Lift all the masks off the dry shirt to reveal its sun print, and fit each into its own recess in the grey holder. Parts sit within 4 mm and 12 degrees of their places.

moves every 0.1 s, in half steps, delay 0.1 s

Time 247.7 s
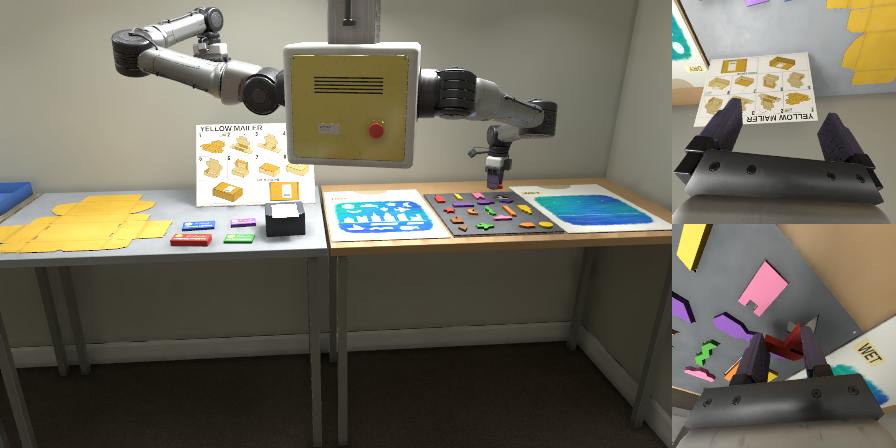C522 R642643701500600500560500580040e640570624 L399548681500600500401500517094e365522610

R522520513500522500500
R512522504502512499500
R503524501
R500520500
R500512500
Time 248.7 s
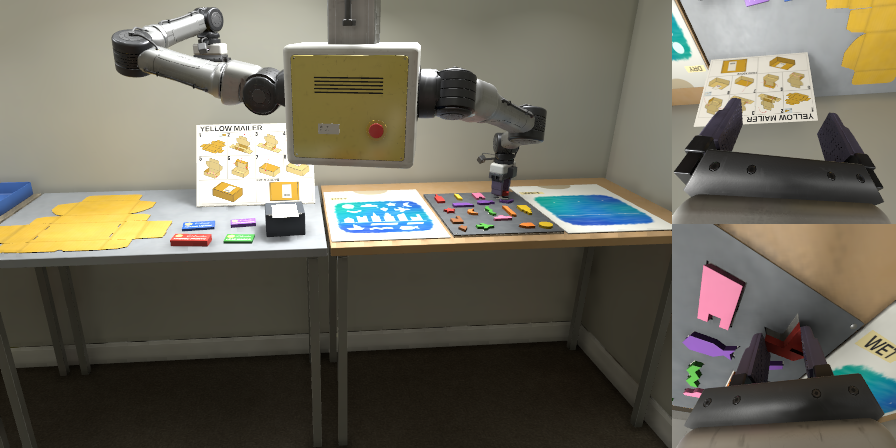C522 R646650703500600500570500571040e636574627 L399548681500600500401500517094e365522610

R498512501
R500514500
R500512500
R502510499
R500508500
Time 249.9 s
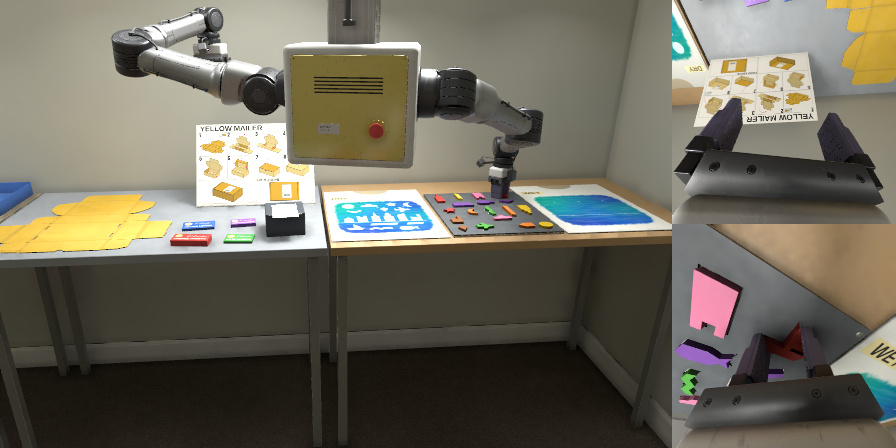C522 R646653703500600500570500571048e634576628 L399548681500600500401500517094e365522610

hold
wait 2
R500486500
R499466498500500500540
R497442495500500500540e531462486
R492426491500500500540
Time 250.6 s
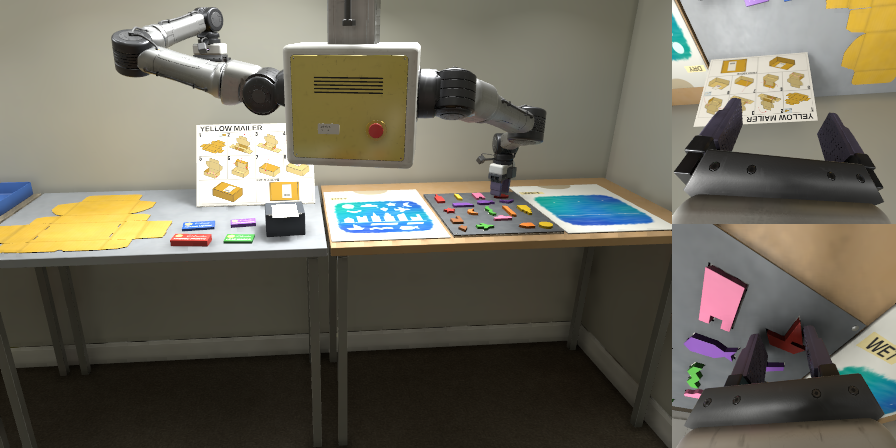C522 R646647703500600500570499571047e638572626 L399548681500600500401500517094e365522610

R482414483498500501540
R472410473498500501540
R465414465500500500534
R464422463
R469438467
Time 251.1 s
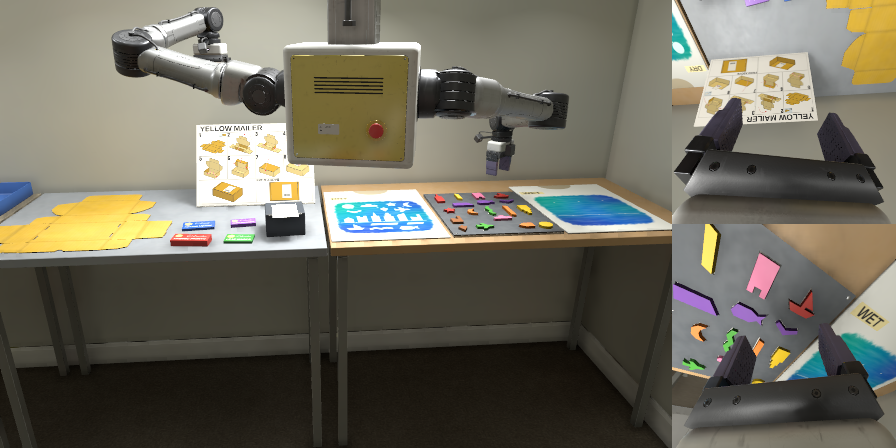C522 R639625696501600501570499571087e648561616 L399548681500600500401500517094e365522610

R477456477e516474481
R486478488
R495492496
hold
hold
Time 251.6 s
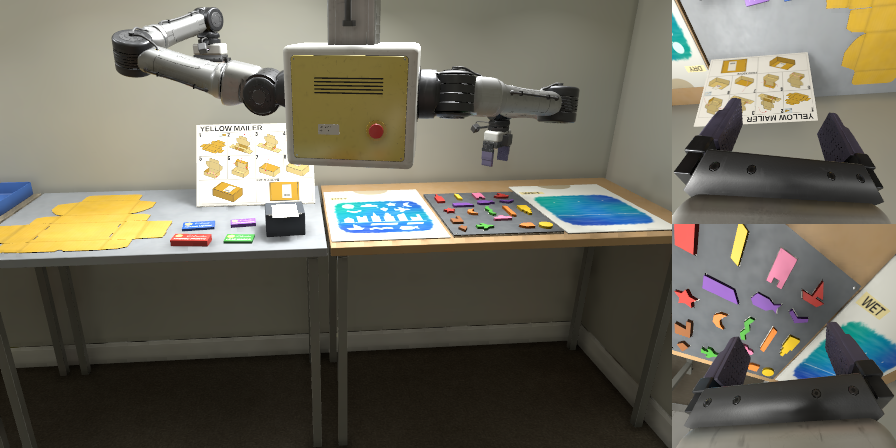C522 R636619692500600500570499571094e651558613 L399548681500600500401500517094e365522610

hold
hold
hold
hold
hold
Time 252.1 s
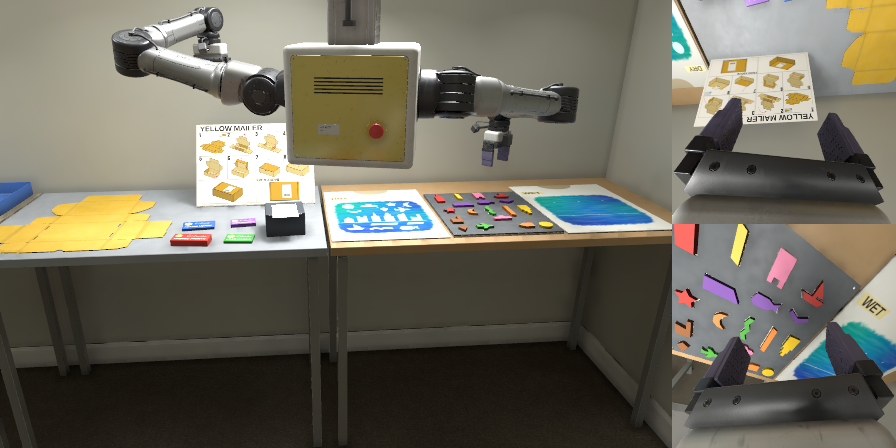C522 R636619692500600500570500571094e651558613 L399548681500600500401500517094e365522610

hold
hold
hold
hold
hold
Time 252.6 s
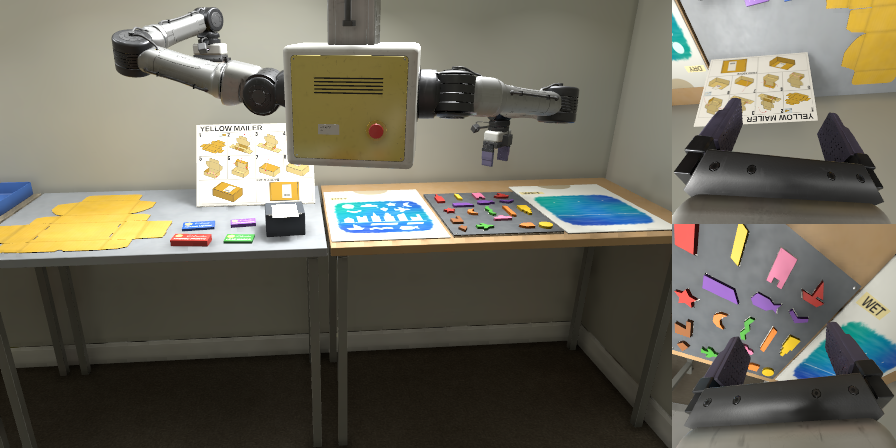C522 R636619692500600500570500571094e651558613 L399548681500600500401500517094e365522610

done
